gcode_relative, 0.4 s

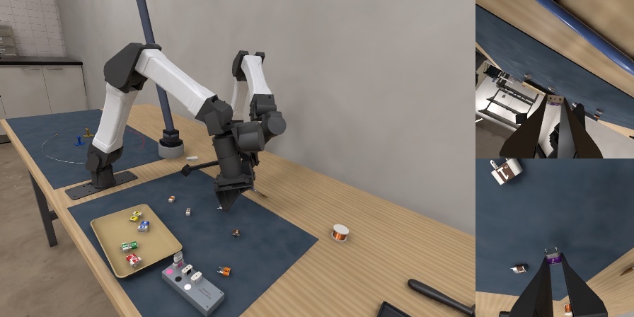R 431 -140 32, 29 14 -95, -52 85 -4, 18. L 354 -32 55, -12 -80 -59, 95 7 -29, 21. Camera 813 -586 439, -57 71 -41, 76 65 8

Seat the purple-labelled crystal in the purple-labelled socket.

T1 G91 G1 X2.3 Y0.9 Z26.6 A-0.8 B-12.5 C10.5 S7.8
T2 G91 G1 X27.6 Y-4.8 Z7.5 A-2.6 B9.1 C7.8 S11.2
